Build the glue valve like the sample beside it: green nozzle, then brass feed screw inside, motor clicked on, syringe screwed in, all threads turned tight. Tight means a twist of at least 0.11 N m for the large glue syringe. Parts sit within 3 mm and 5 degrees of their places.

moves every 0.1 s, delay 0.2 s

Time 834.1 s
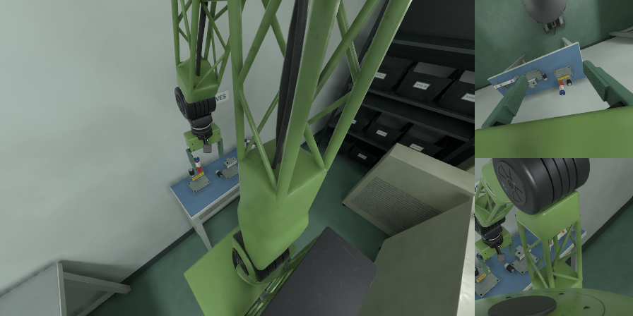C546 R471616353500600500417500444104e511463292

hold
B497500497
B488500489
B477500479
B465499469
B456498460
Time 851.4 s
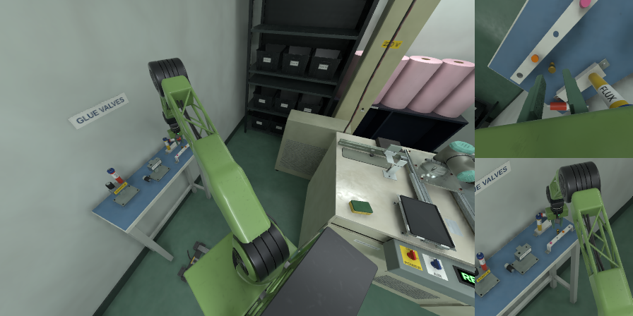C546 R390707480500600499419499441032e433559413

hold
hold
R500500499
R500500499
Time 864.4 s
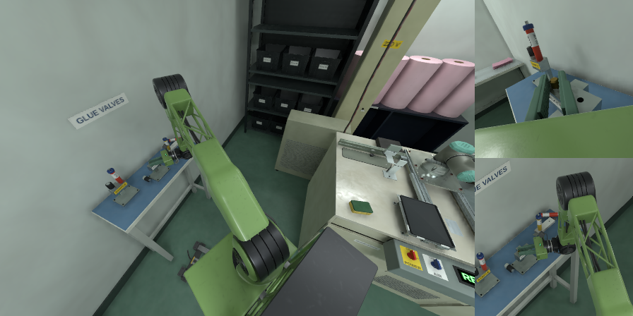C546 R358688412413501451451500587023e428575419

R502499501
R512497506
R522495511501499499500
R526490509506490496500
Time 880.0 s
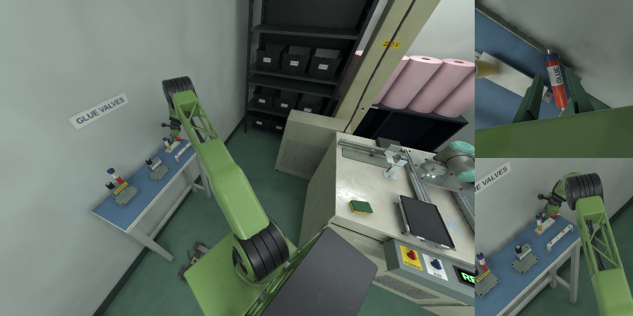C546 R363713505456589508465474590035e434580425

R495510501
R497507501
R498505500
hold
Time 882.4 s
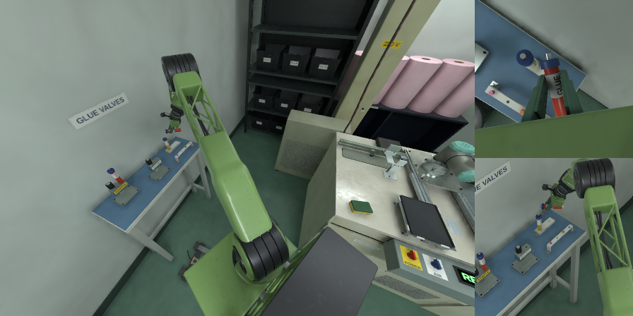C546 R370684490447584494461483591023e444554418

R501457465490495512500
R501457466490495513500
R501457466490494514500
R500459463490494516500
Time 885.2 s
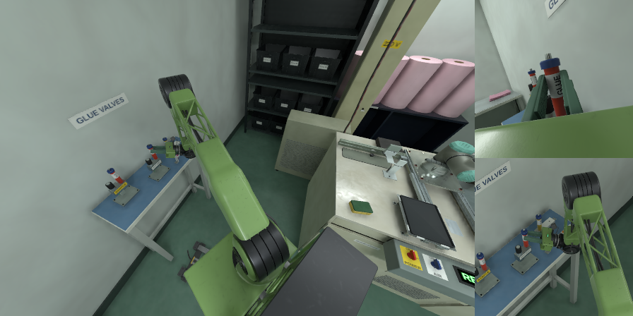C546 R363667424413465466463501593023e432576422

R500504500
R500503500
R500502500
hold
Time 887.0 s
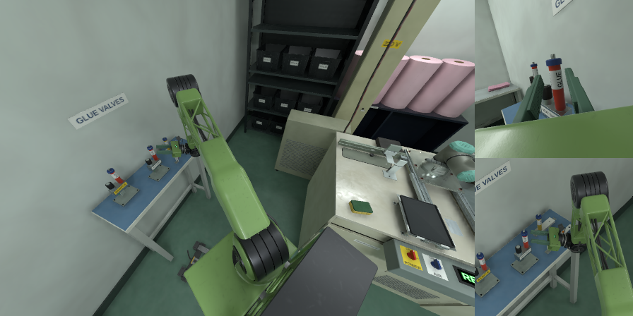C546 R372669427414469459462485591040e440577427

R497483494537491507500
R497484495537490508500
R497485495537489508500
R498485495536488509500
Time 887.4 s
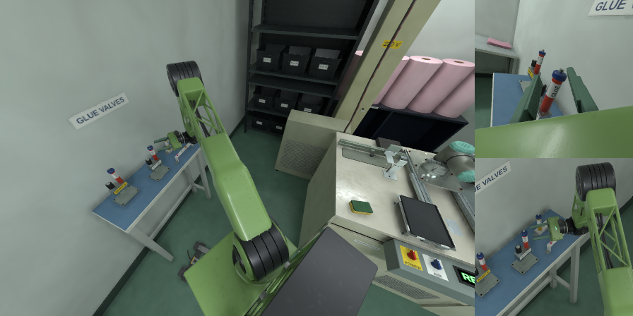C546 R373662425421491439457436564046e444562422

R498486496535487510500
R497486497534485510500
R498485498534484510500
R498486499533483510500
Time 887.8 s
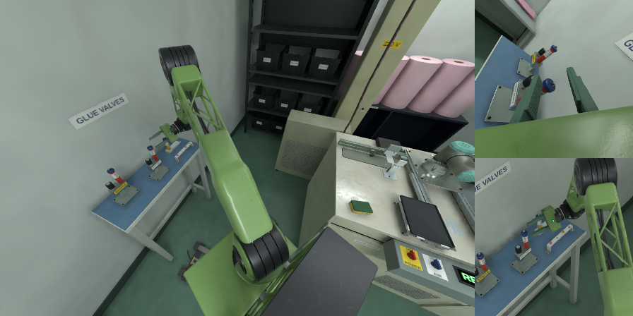C546 R372655423433518428462408512046e445547413

R498488498532481510500
R498490499531480511500
R499493500530478511500
R499498500529476509500
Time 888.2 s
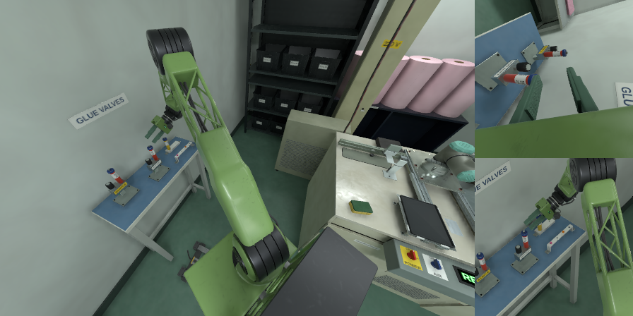C546 R371649423447546428482412457046e444534403

R498502500528475509500
R498506500526473509500
R498509501525472508500
R498511502524471507500
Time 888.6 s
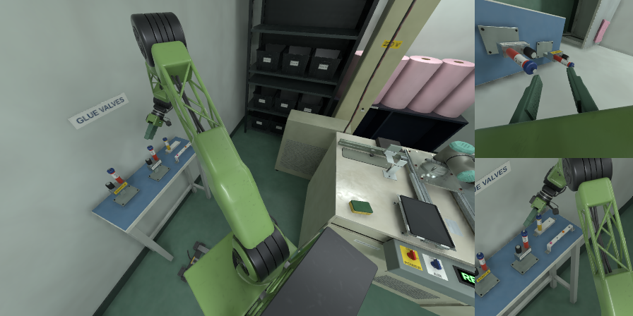C546 R371648423463569438517439422046e442525393

R498511502523469506500
R498511502521468506500
R498511502520467505500
R498510502519467504500
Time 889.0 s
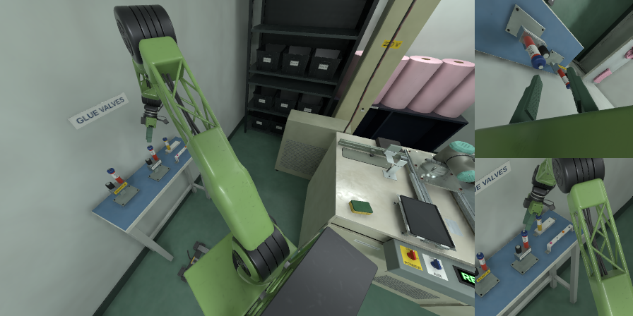C546 R370652423478586453559473424046e437521385

R497510502518466504500
R497510502516465503500
R498509502515465502500
R497508502515464502500
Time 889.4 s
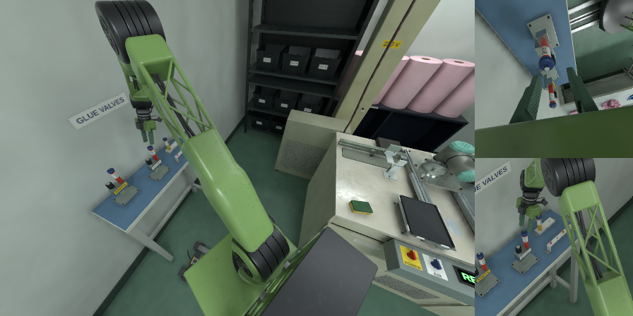C546 R369657424491596472591497459046e432519378

R496508502514464501500
R496508502511468500500
R497506502509473500500
R499504501506482500500
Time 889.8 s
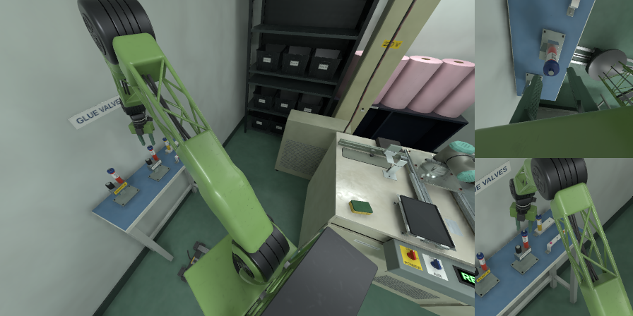C546 R367661425499600491599503514046e427518372

R499501499503493500500
hold
R500500501500500500500
hold
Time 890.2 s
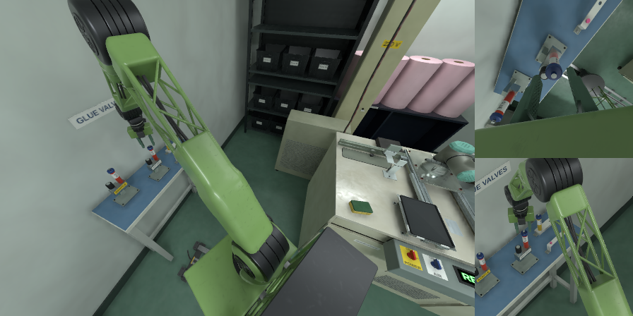C546 R367663426500600500591500541046e425517370

hold
hold
R500505499500500500494
R501510499
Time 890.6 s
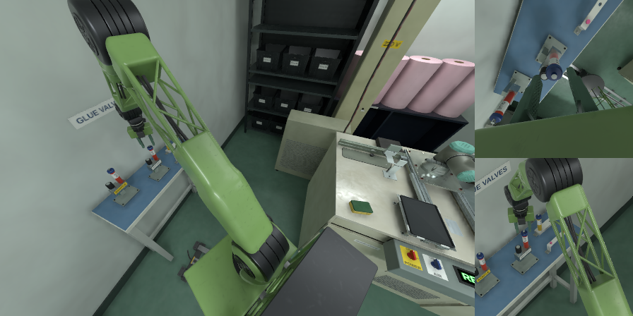C546 R367663426500600500591500541046e425517370

R501512500
R501512500
R500511499
R500509500
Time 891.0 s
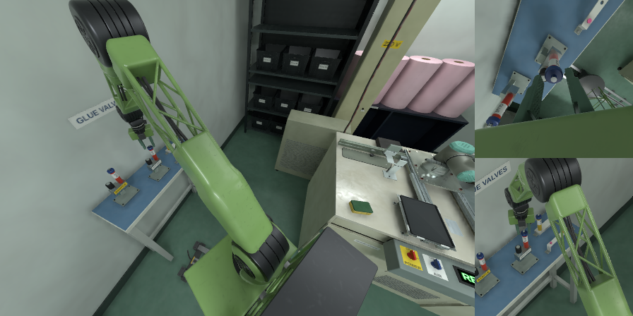C546 R367666426500600500591500541040e424519371

R500505500
hold
hold
R500500500500500500485
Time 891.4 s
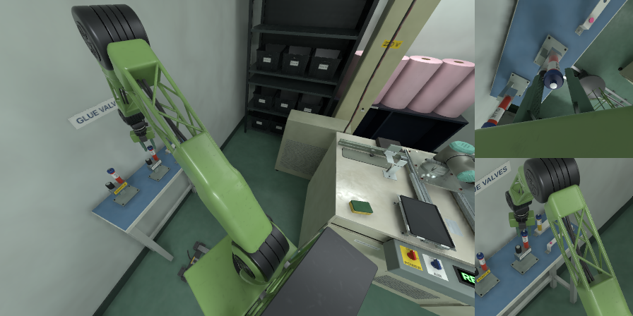C546 R367670426500600500591500541040e423521372

hold
hold
hold
hold
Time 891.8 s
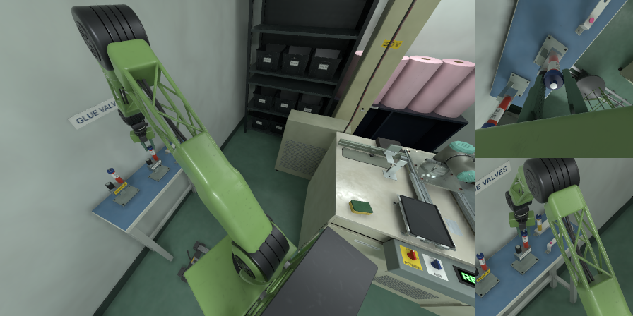C546 R367670426500600500591500541031e423521372

hold
R500500500500510500500
R500500500500526500500
R500501500500537500500
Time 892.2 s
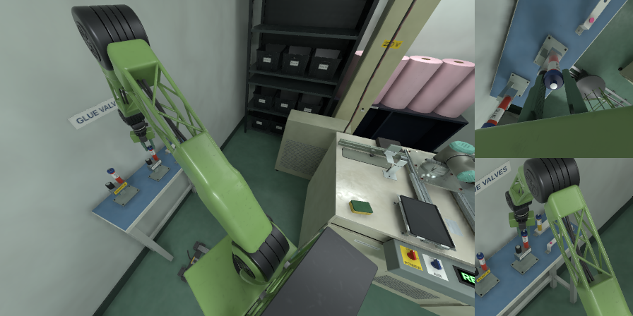C546 R367670426500600500592500539031e423521372

R500501500500540500500
R500501500500540500500
R500501500500540500500
R501501500500541500500
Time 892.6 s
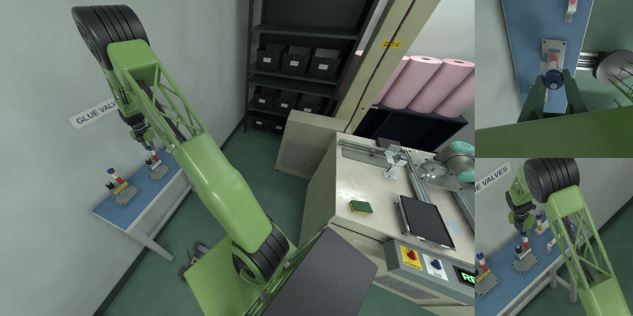C546 R367670426500600500599500485031e423521372

R501501500500541500500
R501501500500540500500
R501501500500540500500
R501501500500541500500
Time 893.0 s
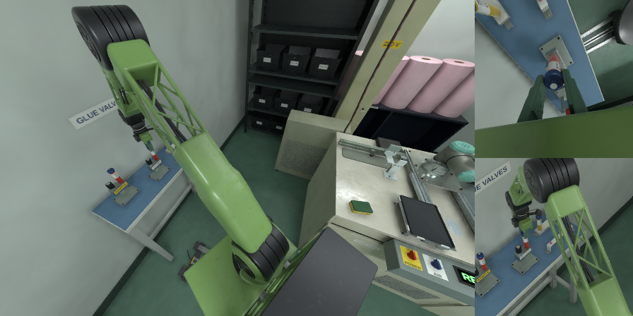C546 R367670426500600500572500430031e423521372

R501501499500541500500
R501501499500540500500
R501501499500540500500
R502501499500540500500
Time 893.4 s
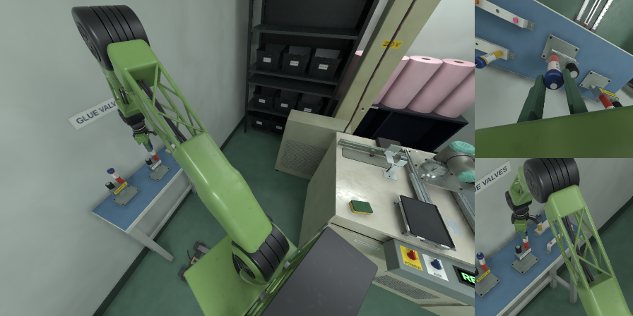C546 R366670426500600500517500402031e423521372

R502501499500540500500
R502501499500541500500
R501501499500541500500
R501501498500540500500
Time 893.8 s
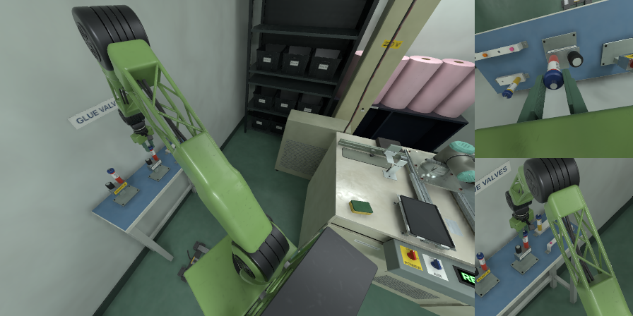C546 R366670426500600500457500410031e423521372

R501501498499540500500
R501501498499541500500
R501501498499541500500
R501501498499540500500
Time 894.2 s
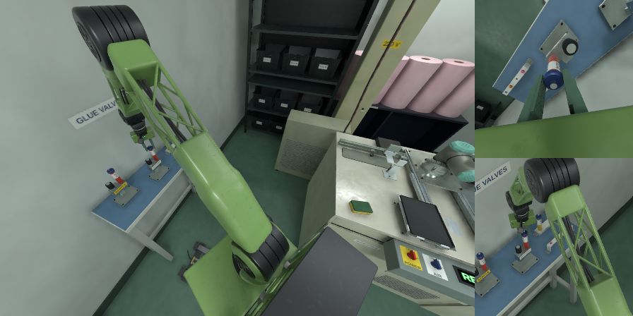C546 R366670426500600500413500452031e423521372

R501501498500540500500
R501501498500540500500
R500501498499540500500
R500501498499541500500
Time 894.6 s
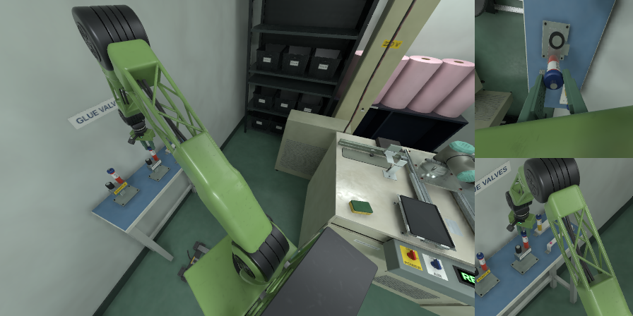C546 R367670426500600501401500511031e423521372

R500501498500541500500
R500501498500540500500
R500501498500540500500
R500501498500540500500
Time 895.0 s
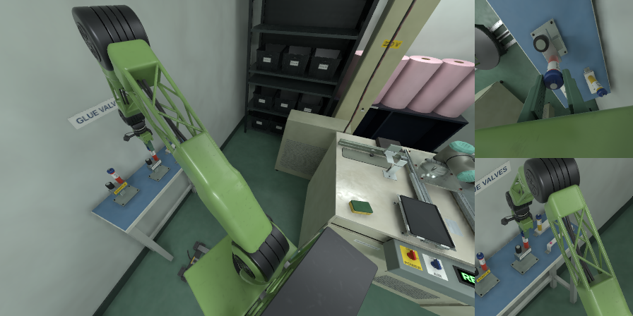C546 R367670426500600501426500567031e423521372

R500501498500540500500
R499501499500541500500
R499501499500541500500
R499501499500540500500
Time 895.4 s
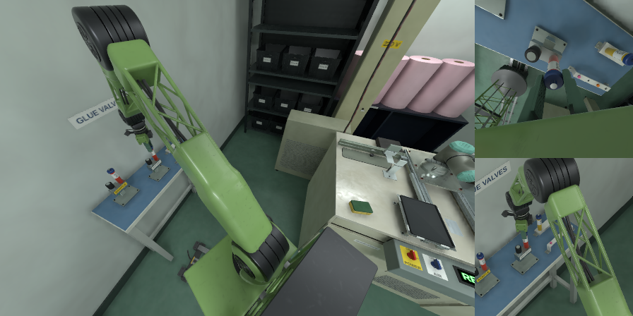C546 R367671426500600500479500598031e423521372

R499501499500540500500
R499501499500536500500
R499501499500521500500
R499501499500507500500
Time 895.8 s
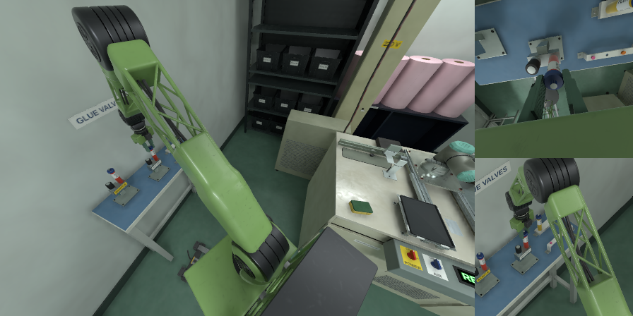C546 R367671426500600500539500592031e422521372

hold
hold
R500500500500500500500
hold
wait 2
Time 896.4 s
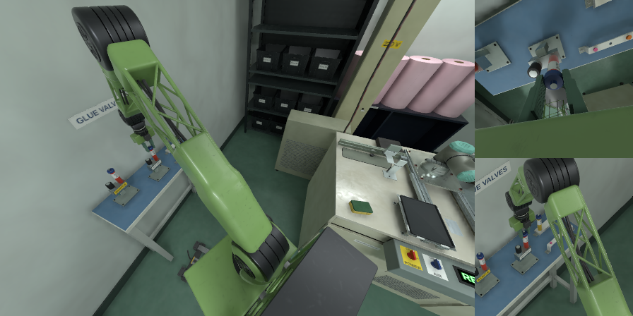C546 R367671426500600500551500586031e423521372

R500500500500500500510
hold
hold
hold
R500500500500498500500
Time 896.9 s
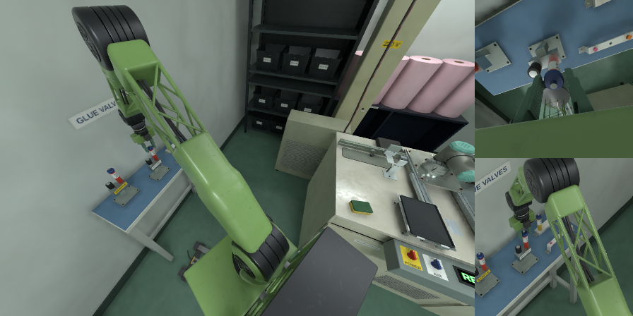C546 R367671426500600500551500586041e423521372

R500500500500485500500
R500500500500470500500
R500501500500464500500
R500501500500462500500
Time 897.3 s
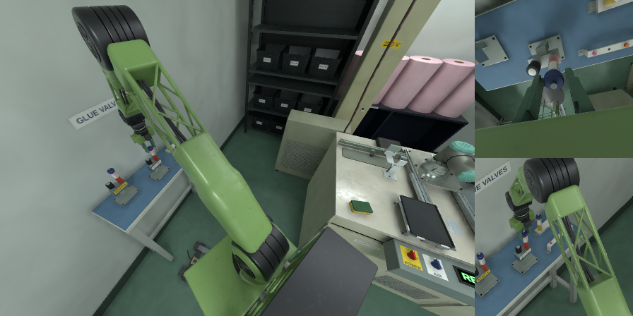C546 R367671426500600500536500593041e423521372

R500500500500461500500
R500499500500460500500
R500500500500460500500
R500500500500460500500
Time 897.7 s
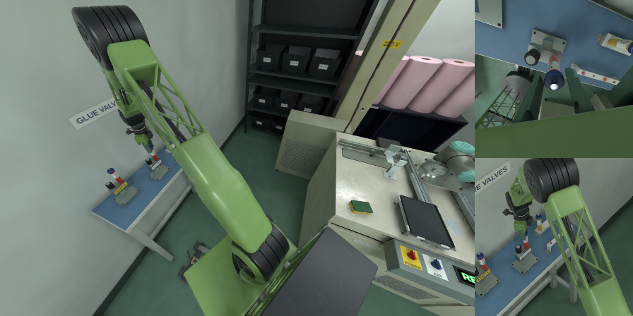C546 R367671426500600501478500598041e423521372

R500500500500460500500
R500500500500461500500
R500500500500461500500
R500500500500460500500
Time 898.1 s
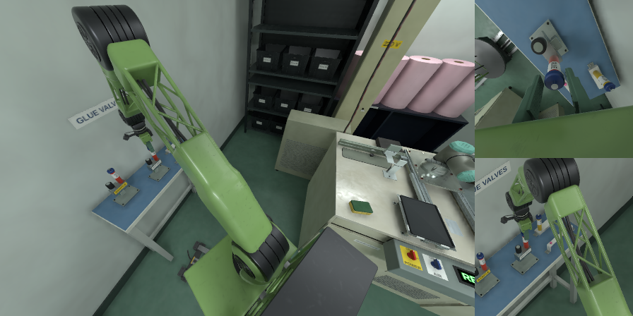C546 R367671426500600501426499567041e423521372

R500500500500460500500
R500500500500460500500
R500500500500460500500
R500500500500460500500
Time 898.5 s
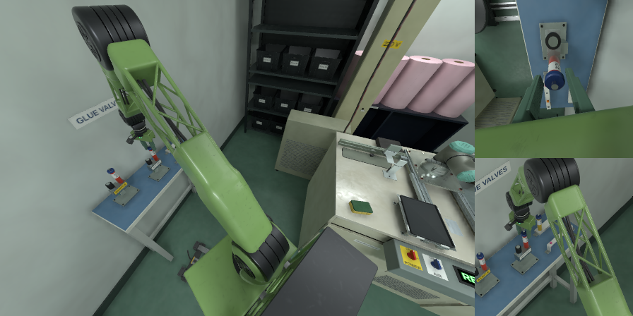C546 R367671426499600501401499512041e423521372

R500500500500461500500
R500500500500461500500
R500500499500460500500
R500500500500460499500
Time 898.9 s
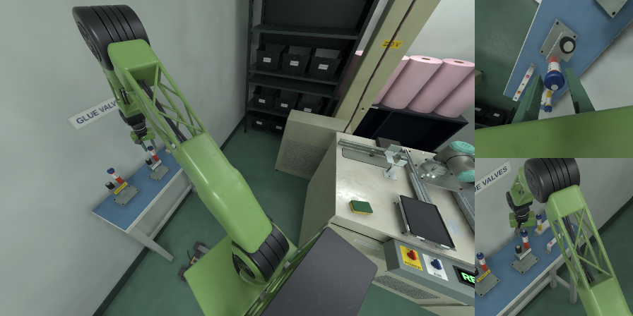C546 R367671426499600500412499453041e423521372

R500500500500460499500
R499500500500460500500
R500500500500460500500
R500500500500461500500
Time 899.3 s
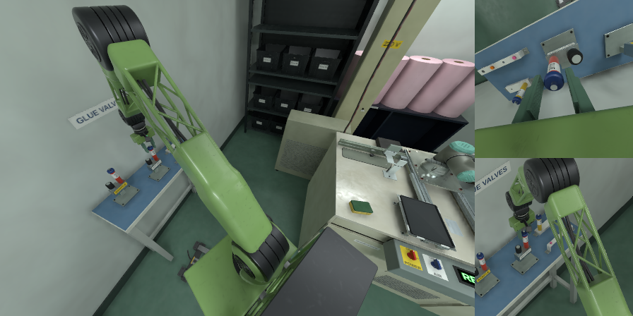C546 R367671426500600500455500411041e423521372

R500500500500461500500
R500500500500460500500
R500500500500460500500
R500500500500460500500
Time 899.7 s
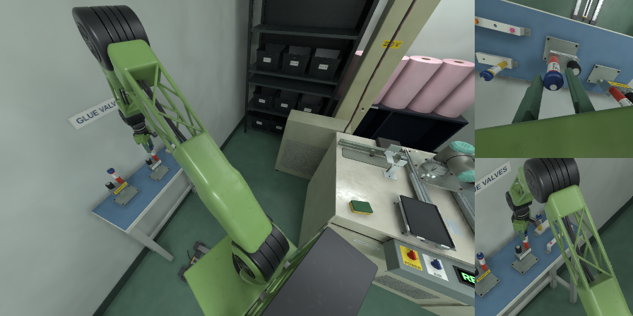C546 R367671426500600500514500401041e423521372

R500500500500464500500
R500500500500479500500
hold
hold
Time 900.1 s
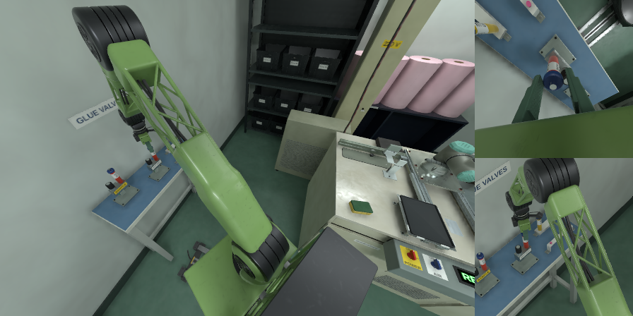C546 R367671426500600500564500423041e423521372

R500500500500500500485
hold
hold
hold
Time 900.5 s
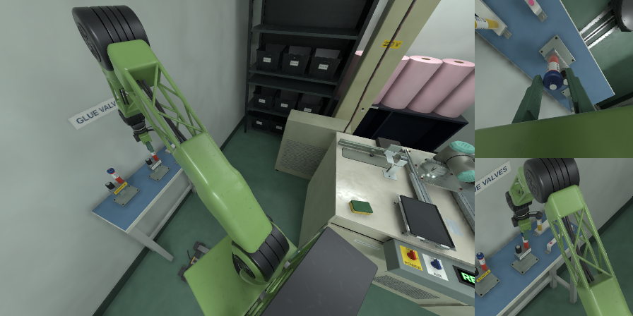C546 R367671426500600500566500424038e423521372

hold
hold
R501500499500517500500
R501500499500534500500
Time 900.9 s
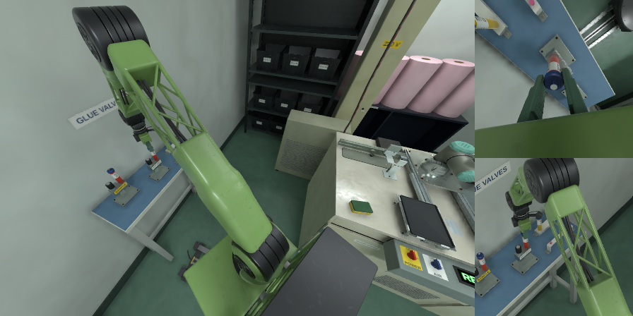C546 R367671426500600500565500424031e423521372

R501500499500540500500
R501500499500541500500
R501500499500541500500
R501500499500540500500
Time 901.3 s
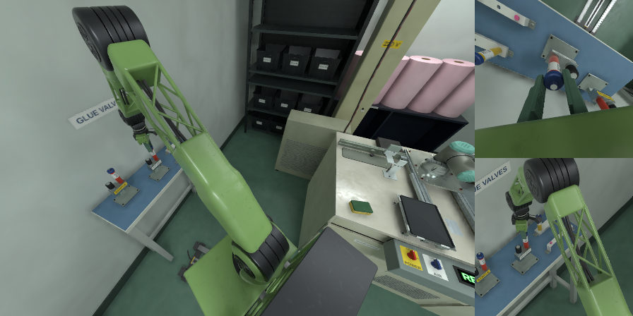C546 R367671426500600500523500403031e423521372

R501500499500540500500
R501500499500541500500
R501500499500541500500
R501500499500541500500
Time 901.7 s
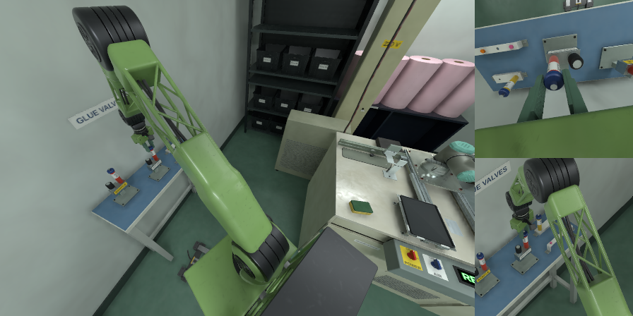C546 R367671426500600500463500407031e423521372

R501500499500540500500
R501500499500540500500
R501500499500541500500
R501500499500541500500
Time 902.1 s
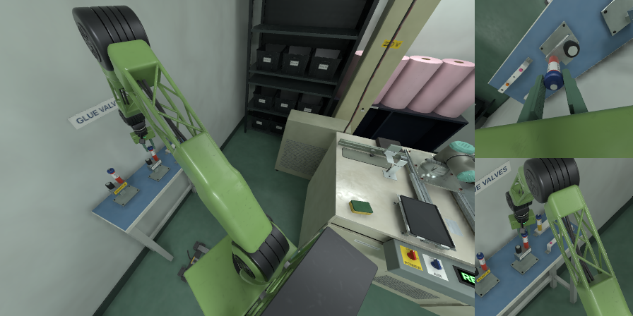C546 R367671426500600500417500445031e423521372

R501500499500541500500
R501500499500540500500
R501500499500540500500
R501500499500541500500
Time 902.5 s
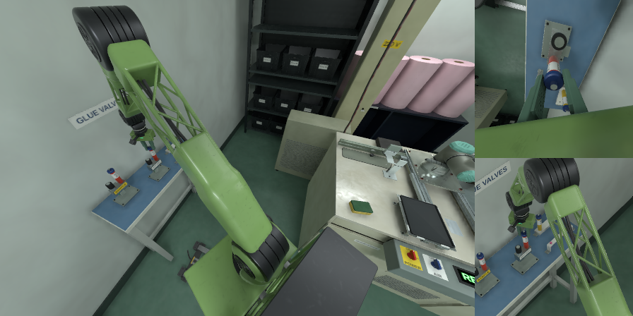C546 R367671426500600500400500503031e423521372

R500500499500541500500
R500500499500541500500
R501500499500541500500
R501500499500540500500
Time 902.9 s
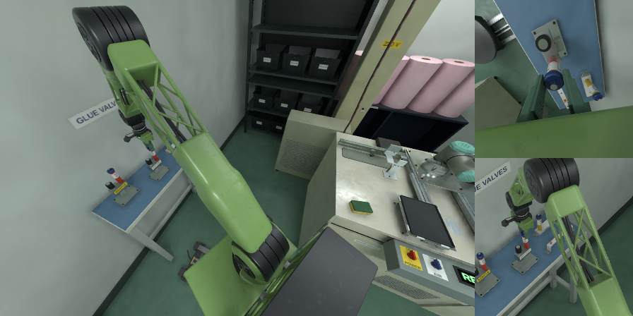C546 R367671426500600500420500560031e422521372

R501500499500540500500
R501500499500541500500
R501500499500541500500
R500500499500541500500
